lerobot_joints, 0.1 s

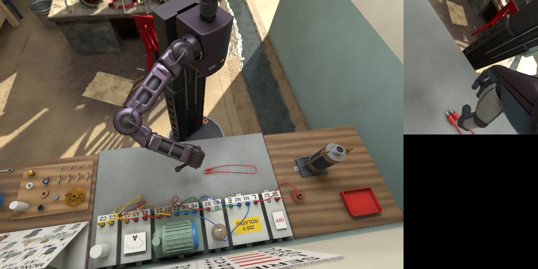R joints 51 77 -78 108 -83 77 48, 326 -316 143, 27 2 -96, -88 42 -24, 21, tips 13 16 90, 14 62 92, 6 36 62, -8 34 55, -18 33 50. Torso joints 788. Base. Camera 556 -520 1026, -31 33 -89, 68 73 3
{"j1.pos": 51.4, "j2.pos": 76.6, "j3.pos": -77.8, "j4.pos": 107.7, "j5.pos": -83.1, "j6.pos": 76.8, "j7.pos": 48.4, "grip.pos": 26, "thumb_x.pos": 13.2, "thumb_y.pos": 16.1, "thumb_z.pos": 90.0, "index_x.pos": 13.5, "index_y.pos": 62.4, "index_z.pos": 91.7, "middle_x.pos": 5.6, "middle_y.pos": 36.4, "middle_z.pos": 62.1, "ring_x.pos": -8.3, "ring_y.pos": 33.9, "ring_z.pos": 55.4, "little_x.pos": -18.1, "little_y.pos": 32.8, "little_z.pos": 50.3, "t1.pos": 788.3, "forward.pos": 0.0, "left.pos": 0.0, "turn_left.pos": 0.0}

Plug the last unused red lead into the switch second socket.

{"j1.pos": 51.3, "j2.pos": 76.8, "j3.pos": -77.8, "j4.pos": 107.6, "j5.pos": -82.9, "j6.pos": 76.6, "j7.pos": 48.0, "grip.pos": 26, "thumb_x.pos": 12.5, "thumb_y.pos": 15.7, "thumb_z.pos": 90.1, "index_x.pos": 13.3, "index_y.pos": 62.8, "index_z.pos": 91.8, "middle_x.pos": 5.6, "middle_y.pos": 36.4, "middle_z.pos": 62.2, "ring_x.pos": -8.4, "ring_y.pos": 33.8, "ring_z.pos": 55.0, "little_x.pos": -17.9, "little_y.pos": 32.8, "little_z.pos": 50.3, "t1.pos": 788.3, "forward.pos": 25.1, "left.pos": 38.1, "turn_left.pos": 0.0}
